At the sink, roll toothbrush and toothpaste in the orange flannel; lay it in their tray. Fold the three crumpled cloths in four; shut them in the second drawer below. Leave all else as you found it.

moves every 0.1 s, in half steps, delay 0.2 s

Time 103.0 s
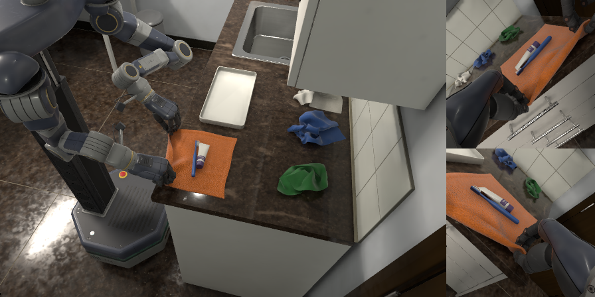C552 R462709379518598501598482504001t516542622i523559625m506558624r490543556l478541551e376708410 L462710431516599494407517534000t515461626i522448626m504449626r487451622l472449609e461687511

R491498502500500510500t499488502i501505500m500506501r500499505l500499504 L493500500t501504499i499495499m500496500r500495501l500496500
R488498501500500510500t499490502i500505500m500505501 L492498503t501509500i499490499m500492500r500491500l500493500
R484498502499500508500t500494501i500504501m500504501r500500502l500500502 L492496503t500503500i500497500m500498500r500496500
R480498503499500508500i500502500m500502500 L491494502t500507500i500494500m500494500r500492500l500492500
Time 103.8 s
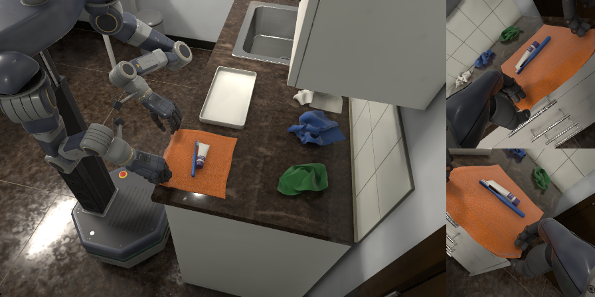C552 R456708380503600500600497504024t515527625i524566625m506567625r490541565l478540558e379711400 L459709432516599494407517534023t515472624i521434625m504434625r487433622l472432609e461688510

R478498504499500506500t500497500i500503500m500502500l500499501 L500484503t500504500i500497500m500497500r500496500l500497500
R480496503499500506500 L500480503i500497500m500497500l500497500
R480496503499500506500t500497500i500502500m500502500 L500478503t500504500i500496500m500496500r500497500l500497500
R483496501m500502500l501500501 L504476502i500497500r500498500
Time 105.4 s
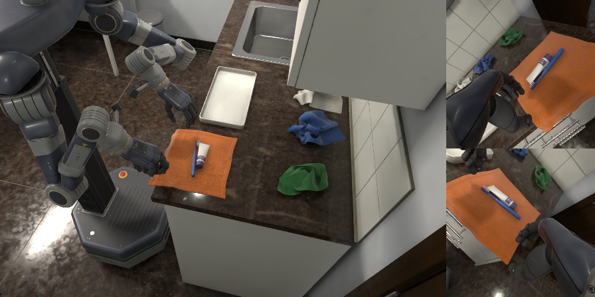C552 R453697381495600499600505503042t515518624i524575625m506575626r490541566l479539560e391709369 L472697430507600497408508538041t515481624i521425625m504425625r487424622l473422610e465684507

R571492494 L547496489502504506500
R569494495 L547498489501502504500e513482500
R564496494 L547500489501502504500
R561500494 L550504487502502503500
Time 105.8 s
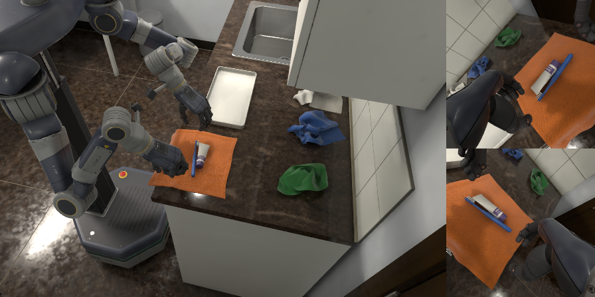C552 R470695379494600499600506503042t515518624i524575625m506575626r490541566l479539560e402704358 L485696427500600500409500541041t515481624i521425625m504425625r487424622l473422610e468681507

R561504494 L553506487501502502500
R564506494500500500500 L553506487500502503500
R565508493 L553508487500502503500t500501500
R564512494e531478489 L553510487501502502500e513484490
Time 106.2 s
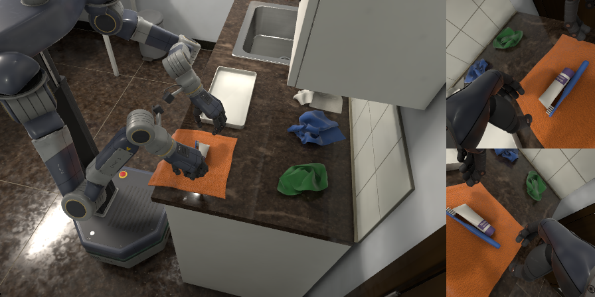C552 R483696378494600500600506503042t515518624i524575625m506575626r490541566l479539560e411699354 L495697424497600501409497542041t515481624i521425625m504425625r487424622l473422610e470678506

R561514494500500500500 L550508487501502502500e514482489
R554512494 L543508487e510488487
R548510496 L537508489500500500500
R536510498 L528506494
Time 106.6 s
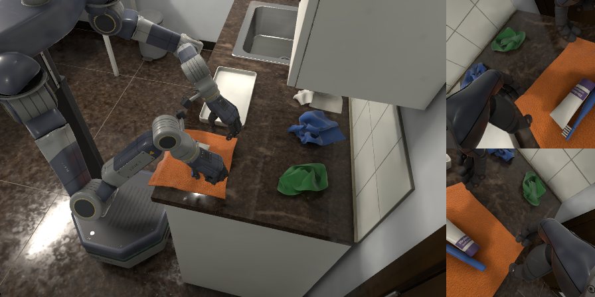C552 R499699376493600500600507504042t515518624i524575625m506575626r490541566l479539560e419694352 L508699420494600502410494544042t515482624i521425625m504425625r487424622l473422610e473675504

R523508497500500500500 L519504495500500500500
R512502499 L509500498
hold
R498498501
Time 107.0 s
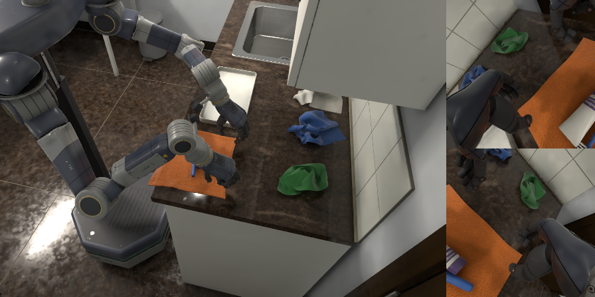C552 R506701375493600500600507504042t515518624i524575625m506575626r490541566l479539560e423691352 L514701419493600503410493544042t515482624i521425625m504425625r487424622l473422610e474673501

hold
R497500500 L498500501
R497506500 L500506503
R500510500 L500512503
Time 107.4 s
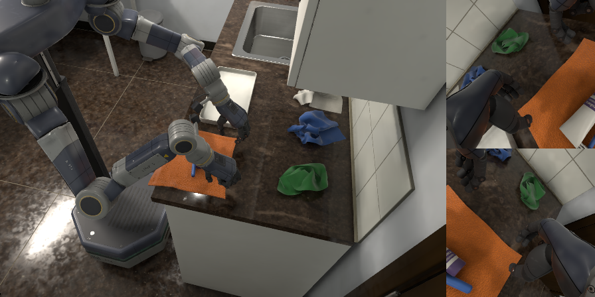C552 R507701376493600500600507504042t515518624i524575625m506575626r490541566l479539560e424691352 L514701419494600503410493544042t515482624i521425625m504425625r487424622l473422610e474673501

R500516500500500497500 L500516503499498498500
R500520500 L501520502
R498520501499502498500 L501520502499498498500
R498520501499502498500t500501500 L501520504t500499500
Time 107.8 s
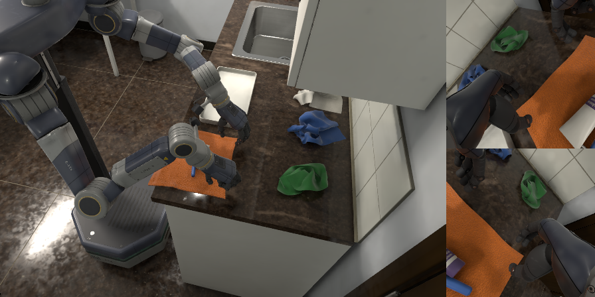C552 R507704375494600500600506504042t515518624i524575625m506575626r490541566l479539560e422692353 L515704419494600502410494543042t515482624i521425625m504425625r487424622l473422610e473675502

R499518498 L501518504502498499500
R499514498 L500516503
R498510501 L497512500
R498508501 L498508501
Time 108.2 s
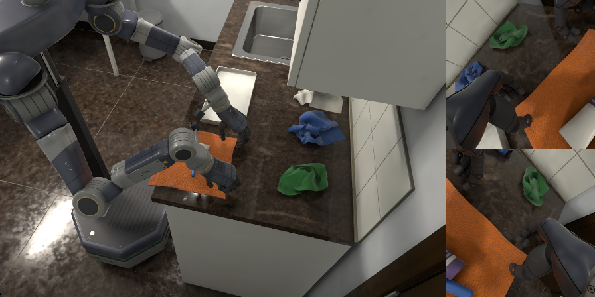C552 R507708375495600500600505503041t515519624i524575625m506575626r490541566l479539560e420695354 L516708420495600503409494542041t515481624i521425625m504425625r487424622l473422610e472677502

R498506501 L498506501
R497506500 L498504501
R497504500 L498502501
R498502501 L498502501
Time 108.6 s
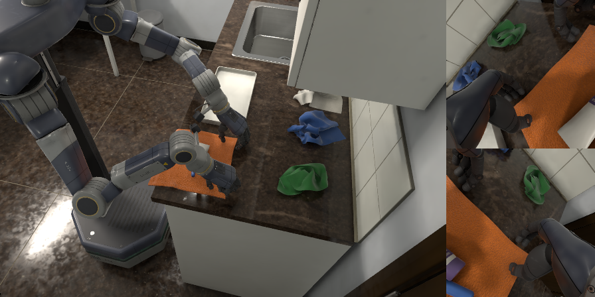C552 R507710375495600500600505503041t515519624i524575625m506575626r490541566l479539560e419695354 L516711420495600503409494542041t515481624i521425625m504425625r487424622l473422610e471678502

R498500501
hold
hold
R496498501t500503500i500499500m500498500 L496498501t500498500i500501500m500501500r500506500l500506500
Rt501508499i500496500m500496499r500500498l500500498 Lt501493499i500503499m500502499
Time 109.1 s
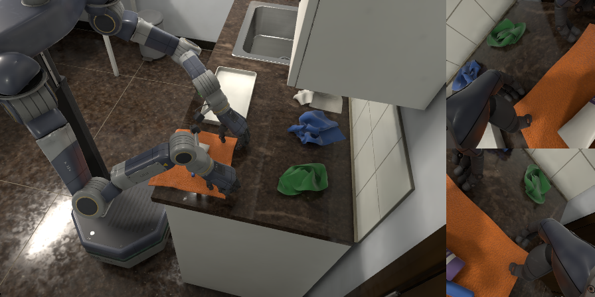C552 R507711375495600500600505503041t515519624i524575625m506575626r490541566l479539560e418696355 L516711420495600503409494542041t515481624i521425625m504425625r487424622l473422610e471679502

R494498499t500501500i500499500m500499500r500499500l500499500 L494500502t500499500i500500501m500501500
R493498500t501506499i500497500m500496499r500500499l500500499 L494500502t500495500i500502500m500502500r500502500
Rt501512498i499494499m500494499r500500497l500501498 L494498502t500499501m500503501
R494500502t501516496i499491498m500492497l501500497 L495498504t500497500i500506500m500505500r500502500l500502500
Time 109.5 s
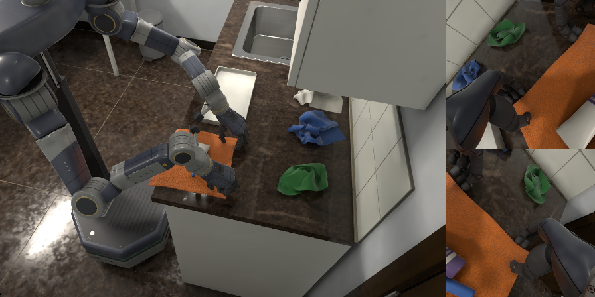C552 R507711375495600500600505503035t515523624i524573625m506573625r490540565l479539559e418696355 L515711420495600503409494542036t515478624i521426625m504426625r487430622l473428610e471679502

Rt501514496i499492498m500493498r500500497l501501497 L495500504t500498500m500505500e501496504
R496498501t500509498i500494499m500494499r500500497 L494500502t500496500i500504500m500506500r500503500l500503500e501496504
R493498500l500500498 L495498504t500497500m500501500r500504500l500504500
Rt500503500i500497500m500496500r500500497l500500498 L495498504t501491498i500505499m500502499r500505500l500505500
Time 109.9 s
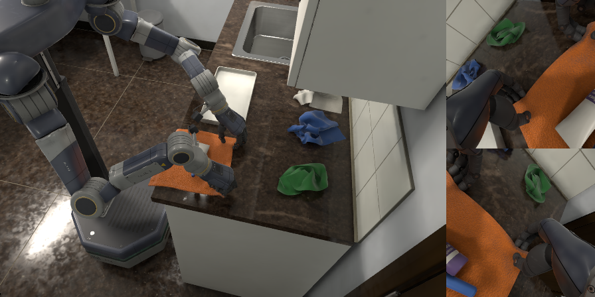C552 R506711375495600500600505503010t516539620i523564623m506564623r490540562l479540556e417696355 L514711420495600503409494542028t515474624i521431626m504431625r487432622l473430610e471679503

R494500502t500503500i500496500m500496500l500500498 L494500502t501485496i500509498m500504498r500504500l500505500
R494500502t500504499m500496499r500501497l500501498 L494500502t501485496i500509498
R494498499t500504499i500496499m500496499l500501498 L495498504m500504499r500502500
R494498499t500505498i499496499m499496499 L495498504t500494498i500504499m500503500r500503500l500502500
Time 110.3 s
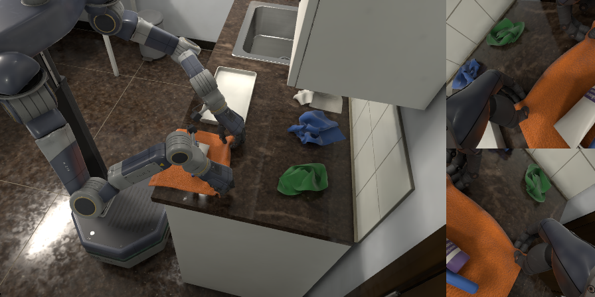C552 R505711375495600500600505503002t516543621i523560624m506560623r490540559l479540553e417697355 L513711420495600503409494542011t516463622i521438624m504436624r487437622l472436610e470679504

R493498500i499496499r500501499l500501499 L495500504m500503500l500502500
Ri499496499m500496499 L494500502t500495498i500504499r500502500l500502500
R496500501t500506498i500495499m500496499r500501499 L494498502t500494499i500505499m500502500r500502500l500502500
R494500499r499501499 L494498502
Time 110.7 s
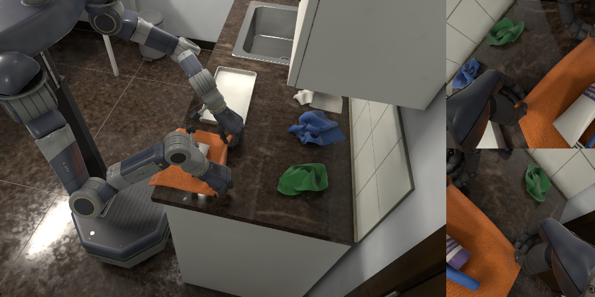C552 R504711375495600500600505503001t516543621i523559624m506558623r490541557l478541552e416697355 L513711421495600503409494542004t516458621i521440624m504439624r487440622l472438610e470679504

R493498500 L495498504t500494498i499506499m500502500r500502500l500502500
Rt500507498i499495499m500496499 L495498504t500493497i499507498m500503499r500502500l500502500
R496500501 Lr500502500l500502500
Li500507498
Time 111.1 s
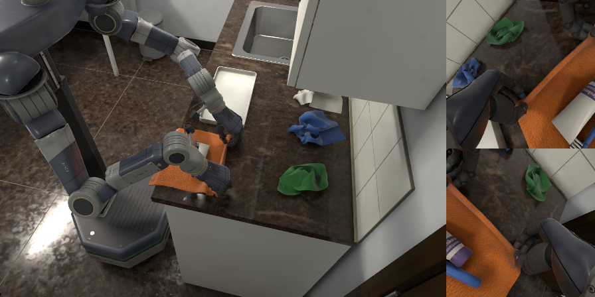C552 R503711375495600500600505503000t516543621i523558624m506557623r490542556l478542551e415698355 L512711421495600503409494542002t516458621i521440625m504441624r487442622l472440610e470679504

Rt500508497i499494498m500495498 L498500501
hold
Lr500501500l500501500
Rt500509497 Lm500502500
Li499507498
hold
Ri499493498m499494498 Lt501492497m501502499
Li500508497
Lt501491497m500502499l500501500
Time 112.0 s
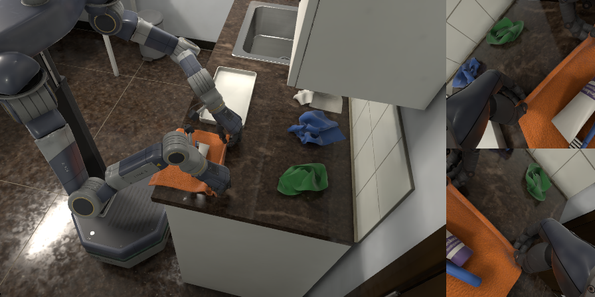C552 R503711375495600500600505503000t516543622i523558625m506557624r489542556l478542551e415698355 L512711421495600503409494542001t516458621i521441625m504442624r487445622l472443610e470680504

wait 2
R497496500t500510496 L498496501i499508498r500501500
R497494500 L497492502m500503500
R496490501 L496490501
R496488501 L497488502i500509497r500501500l500501500
R496486501 L497486502t501490496m501503499
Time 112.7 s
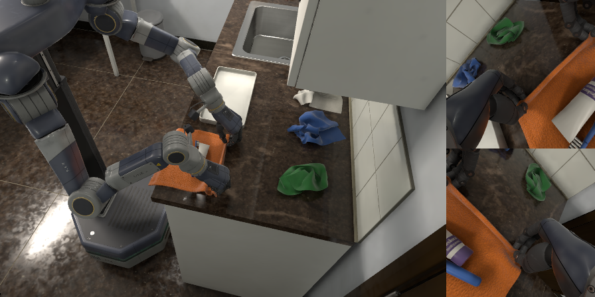C552 R503711375495600500600505503000t516543622i523558625m506556624r489542556l478542551e415698355 L512710421495600503409494542001t516458622i521441625m504442624r487445622l472444610e470679504

R494484502 L495486504r500501500
R493482500 L492484503i499509497
R490482500 L490482503
R487480503 L488480504
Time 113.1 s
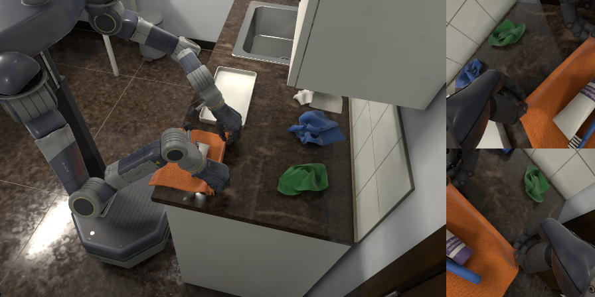C552 R502708375495600500600505503000t516543622i523558625m506556624r489542556l478542551e416697355 L511708422495600503409494542001t516458622i522442625m504443625r487446622l472444610e470679504

R484478502 L486480505t500489496
R484480502 L484480505
R482482503e498496491 L482482506
R480484503500500497500e494498492 L479484506499500498500l500501500
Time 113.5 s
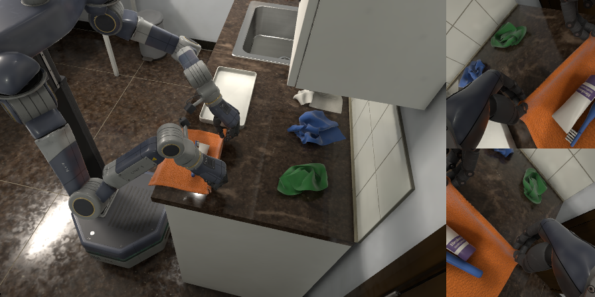C552 R500704375495600500600505503000t516543622i523558625m506556624r489542556l478542551e417696354 L509704422495600503409494542001t516458622i521442625m504443625r487447622l472445609e471678505

R478486501 L478486507498500497500m500503499e500498510
R477488503499502496500m500494497 L475488507496500495500r500501500
R476488505500502493500 L474488509498500494500
R476492505501500494500 L474490509499500496500
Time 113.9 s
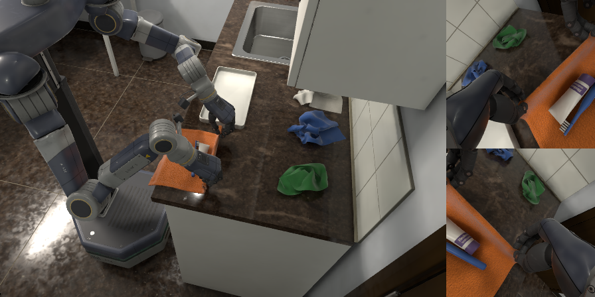C552 R496700376496600500600504503000t516543622i523558625m506556624r489542556l478542551e415696353 L505701423496600502409496542001t516458622i521441625m504443625r487447622l472445610e471677506

R477494503500500497500 L476494505
R478498501 L478500504499500498500
R480502503 L479504506
R481506505 L482506506
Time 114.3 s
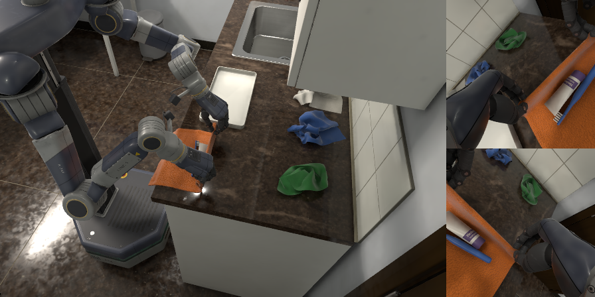C552 R491698377500600500600500502000t517543622i523558625m506556624r489542556l478542551e411699355 L500698424500600500409500542001t516458622i521441625m504443625r487448622l472446609e470679507

R482508503 L482508506i499510497
R485510504 L482508506
R487512503 L485510504m500504498
R488512501500500497500 L488512504499500498500
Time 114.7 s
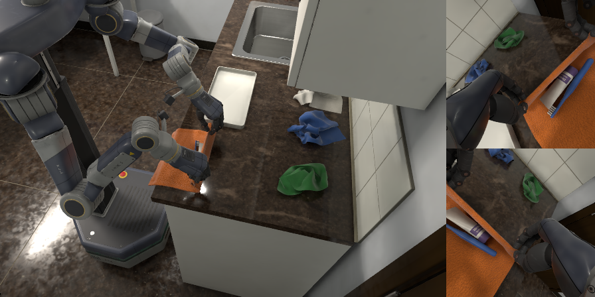C552 R487700378500600500600500502000t517543622i523558625m506556624r489542556l478542551e408701356 L496700425500600500409500542001t516458622i521441625m504443625r487448622l472446609e468681508

R490514500500500493500 L488514504498500494500t501489496
R488516501500500490500 L488516504497500492500
R488516501500500490500 L488516504496500491500e481512517
R493514500500500490500 L491514504496500491500e483510518
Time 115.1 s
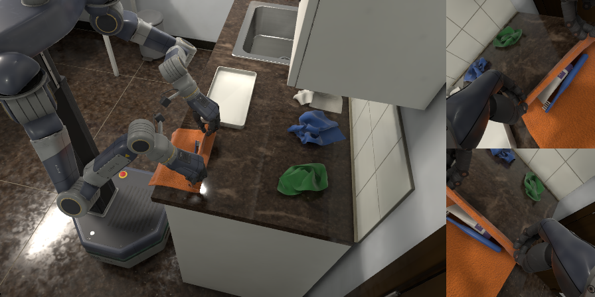C552 R485703378503600500600497502000t517543622i523558625m506556624r489542556l478542551e403704360 L493703425502600499409502542000t516458622i521442626m504444625r487448622l472446609e465683510

R496510501500500490500 L492512503497500492500
R497506500 L497506502498500494500
R499502498499500498500 Lt500489496l500501500
hold
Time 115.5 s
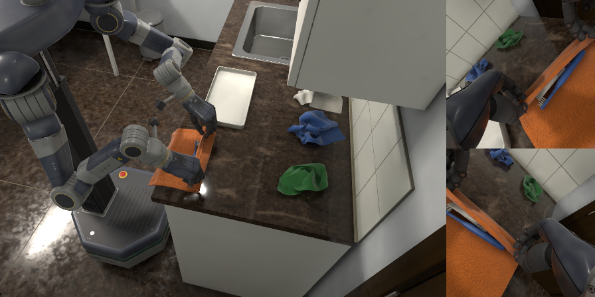C552 R484706378510599501599490502000t517543622i523558625m506556624r489542556l478542551e395708367 L491706426508600496410509542000t516458622i521441626m504443625r487448622l472446609e462686513

L498500501
Li499511496r500501500
R497500500t500509497m500495498
Rt500508497 Lt500493497i500509497m500503499r500499500l500498500
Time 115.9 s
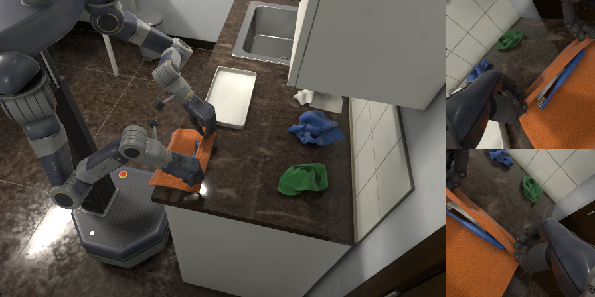C552 R484706378511599500599489502000t517543622i523558625m506556624r489542556l478542551e395708368 L491706426510599495410511542000t516457623i521441626m504443625r487448622l472446609e461687513

R496500501t500507498i499494498r500501500 L497500502t499502500i500503499m500499500r500494500l500494500
R493500500t499503499i499496499m500497499r500500502l501499501 L494502502t499508502i500499500m500497501r500491500l500493500
R493500500t499494501i500501500m500502500r500499503l500499503 L492502503t498510502i499497500m500495501r500492500l499492500
R491500502t498488502i500504500m500506500r500498507l501497506 L490500503t499512501i500495499m500494500r500493500l500493500
R490500503r500499505l501498507 L490500503t499506501i500497500m500497500r500497500l501496500
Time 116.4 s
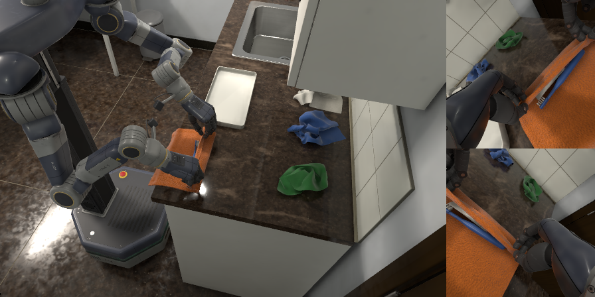C552 R483706378511599500599489502000t517543622i524559625m506557625r490543557l478542551e394709368 L491706426510599495410511542004t516460623i521441626m504442625r487443622l472441609e461687513

R490500503t499490502i500505501m500506501 L490500503t500504500i500497500m500497500r500496500l501496500
R490502503t500494501i500504501m500504501r500500502l500500502 L488500501501502502500t500502500i500497500m500497500r500496500l500496500
R487502503500498503500i500503500m500503500r500500502l500500501 L488500501r500497500
R485500504t500498500i500502500m500503500r500500502 L487500503501502502500t500502500i500497500m500497500r500497500l500497500
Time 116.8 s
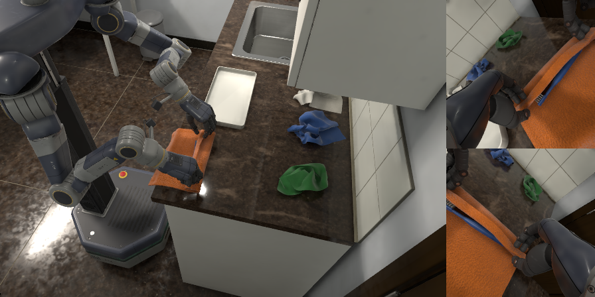C552 R482706378511599500599489502016t515531624i524563625m506563625r490541563l479539559e393709370 L489706427510599495410511542019t515471625i521437626m504437625r487437622l473435609e460687514

R485500504500498503500t500498500i500502500 L485500504502502503500
R484500502t500497500i500503500m500503500r500499501 L484500505t500503500i500497500m500497500r500498500l500498500
R484500502500498503500 L484500505500500503500i500498500m500498500
R482500503t500497500i500503500m500503500 L482500503t500503500i500498500m500498500r500498500l500497500
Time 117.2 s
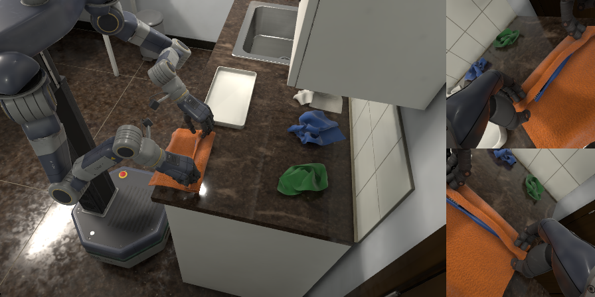C552 R479707379509600500600491503023t515528625i524566626m506566625r490541565l478539560e392710372 L487707427508600497410508543024t515473624i521433625m504433625r487433622l472431609e460688514

R484498505501500502500 L482498503l500498500
R484496505t500497500i500502500m500502500 L482496503t500503500i500498500m500498500r500497500l500497500
R482494503 L484494505i500498500m500498500
R480492503t500497500i500502500m500502500 L481492505t500503500i500497500m500497500r500497500l500498500
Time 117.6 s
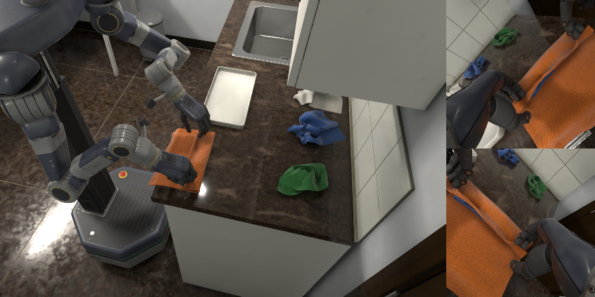C552 R476707379508600500600492504029t515525625i524569626m506569625r490540566l478539560e390710374 L484707428506600496410507543029t515475624i521431625m504431625r487431622l472428609e459689514

R480494503 L481494505e504496499
R481496505i500502500m500502500 L481496505i500498500m500498500l500498500
R479498506500500497500 L480498503500502497500
R475500507500498493500t500499500i500501500m500501500 L478500504498502494500t501501500i500499500m500499500r500499500
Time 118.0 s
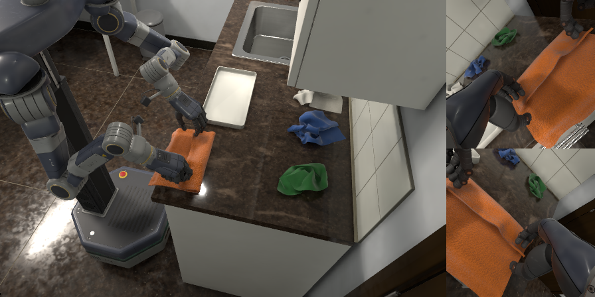C552 R472705380507600501600493504035t515522625i524571626m506572625r490540566l478539560e388711377 L479706429506600497410507543035t514478624i521428625m504428625r487427622l472426609e459689514

R472500506500498487500i500501500m500501500 L475500507494500489500
R470500507501498484500t500499500i500501500m500501500 L472500506492502486500t500502500i500499500m500499500r500499500l500499500
R469500509501498479500e456474647 L472500506491504482500t500501500
R470502507500498477500e458458646 L474502505490502480500
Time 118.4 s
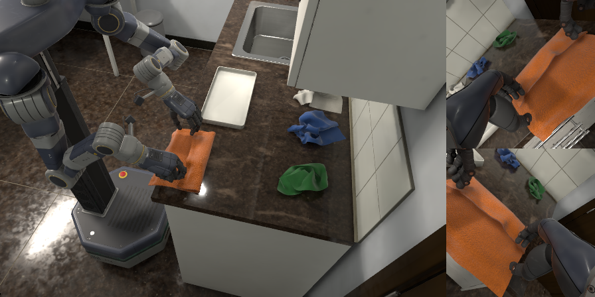C552 R467705381513599501599487504037t514521625i524573626m506573625r490540566l478539560e382712390 L475706430511599495411512544037t515479624i521427625m504427626r487426622l472424609e456690515

R481502505499498486500e467472573 L482502503493502488500
Re479496499 L493500500
Re484506469 L499500498500500500500
Re486506468
